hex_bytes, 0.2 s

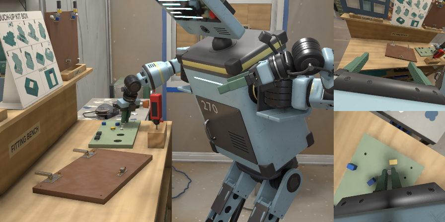R -211 566 2073, -22 94 26, 76 0 65, 12. L 159 203 1093, -87 39 30, 33 1 94, 110. Base. Camera 600, 0 24 97, 100 0 0

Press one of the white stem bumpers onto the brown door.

8247FE7A2800800800FFF800800800800800800000800800800
